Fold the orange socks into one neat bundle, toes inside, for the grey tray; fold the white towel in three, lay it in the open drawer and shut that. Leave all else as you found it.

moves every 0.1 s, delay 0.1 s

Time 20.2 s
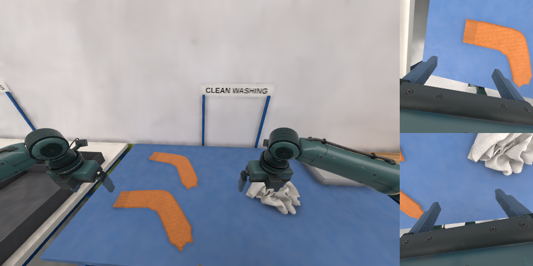C530 R553600324500599517600500501110e619557281 L413599324500598518600500500110e372558251 E500530

B537495483
B531496486
B524497489
B517498492
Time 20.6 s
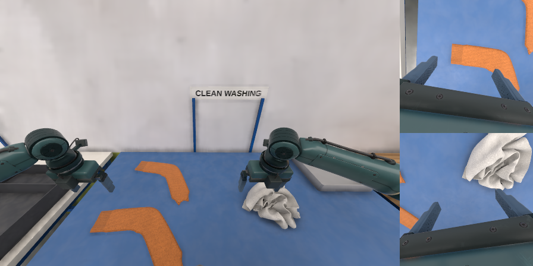C530 R553600324500599517600500501110e619557282 L413599324500598518600500500110e372558253 E500530

B510499495
hold
hold
R499500500 L500500500
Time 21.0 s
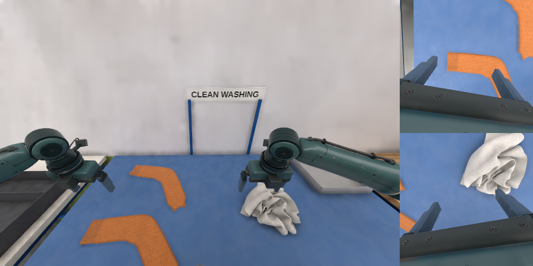C530 R553600324500599517600500501110e619557281 L413600324500598518600500500110e372558251 E500530

R492502502500503500500 L500502507501500500500
R483505504499507501460 L500505515502501500460
R470509507498513501460 L499509526503502500460
R458513509497518501460 L499513536505502500460
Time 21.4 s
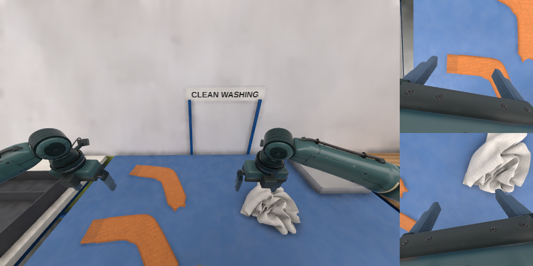C530 R548601326500599516600501493105e613559287 L413601328500598520600500499104e374561256 E500530

R450515511497521502460 L499515543506503499460
R447515512497523502460 L499515545506503499460
R447515511497523502460 L500515545506503500460
R447515511498522502462e449509520 L500515546507503500463
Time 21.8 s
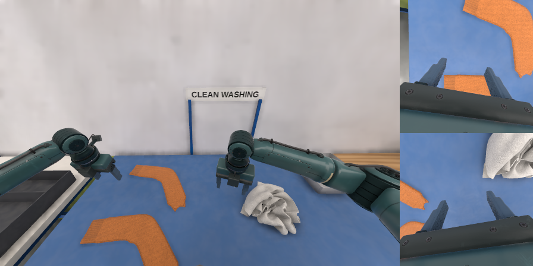C530 R526607330503599510592502461069e591565300 L413608347502596527600499495068e380568266 E500530

R447516511498522502500e449508515 L499515546507503500500
R447515512498523502500e447507511 L499515546507503500500
R446516512497523503500 L499515547507503499500
R447515512497522503500 L499515545507503499500
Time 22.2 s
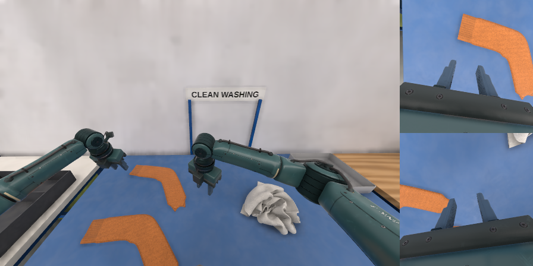C530 R505614335503600506576501435038e573568305 L412614365504594535600499491036e387571274 E500530

R450514512498522502500 L499514544507502500500
R454513510499520502500 L499513540506502500500
R465510508499515502500 L499509531505502500500
R478506506499509502500 L499505519
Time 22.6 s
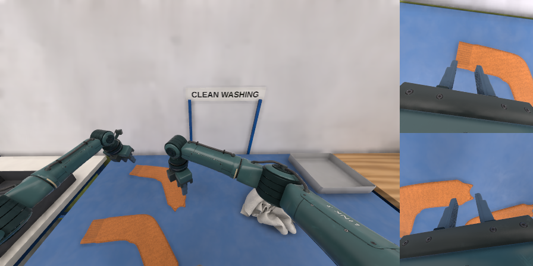C530 R481621339502600500548499412036e545569304 L412621385507590543599499486035e401574287 E500530

R490503503500504501500 L500502509502500500500
hold
hold
hold
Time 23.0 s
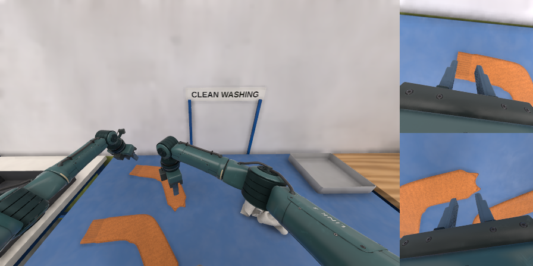C530 R477622341501600500543499410036e541569303 L412622388507589545599500485035e402574289 E500530

hold
hold
R500500501 L500500501
hold
R500499501
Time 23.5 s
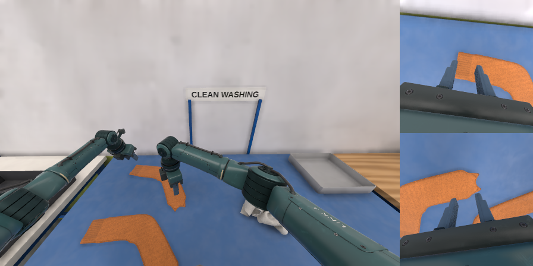C530 R477622341500600500543500410036e541569303 L412622389507589545599500485035e402573289 E500530

hold
hold
hold
R500506500 L500506500
R501514500 L500513500501500500500
